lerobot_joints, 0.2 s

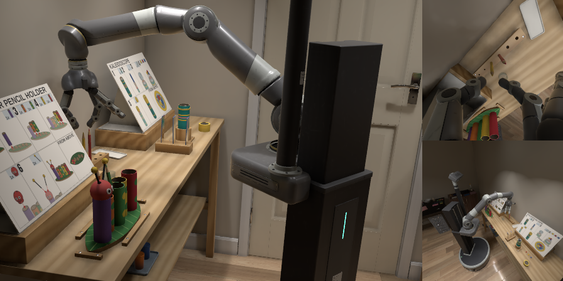R joints -32 45 16 60 -41 94 116, 582 434 191, -1 -4 -100, -14 -99 4, 25, tips 0 -25 176, 30 125 157, 0 23 178, -30 125 157. Torso joints 666. Base. Camera -849 1088 612, 73 -62 -29, -63 -77 4
{"j1.pos": -32.0, "j2.pos": 44.8, "j3.pos": 16.0, "j4.pos": 59.8, "j5.pos": -41.1, "j6.pos": 94.4, "j7.pos": 115.9, "grip.pos": 17, "thumb_x.pos": 0.0, "thumb_y.pos": -25.4, "thumb_z.pos": 176.0, "index_x.pos": 30.3, "index_y.pos": 124.8, "index_z.pos": 156.7, "middle_x.pos": 0.0, "middle_y.pos": 23.1, "middle_z.pos": 178.1, "ring_x.pos": -30.3, "ring_y.pos": 124.7, "ring_z.pos": 156.9, "t1.pos": 666.2, "forward.pos": 0.0, "left.pos": 0.0, "turn_left.pos": 0.0}

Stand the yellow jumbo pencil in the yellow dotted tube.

{"j1.pos": -32.0, "j2.pos": 44.6, "j3.pos": 16.0, "j4.pos": 60.1, "j5.pos": -41.0, "j6.pos": 94.0, "j7.pos": 116.2, "grip.pos": 17, "thumb_x.pos": 0.0, "thumb_y.pos": -25.4, "thumb_z.pos": 176.0, "index_x.pos": 30.3, "index_y.pos": 124.7, "index_z.pos": 156.8, "middle_x.pos": 0.0, "middle_y.pos": 23.2, "middle_z.pos": 178.1, "ring_x.pos": -30.3, "ring_y.pos": 124.1, "ring_z.pos": 157.2, "t1.pos": 666.2, "forward.pos": 0.2, "left.pos": 0.0, "turn_left.pos": 0.0}
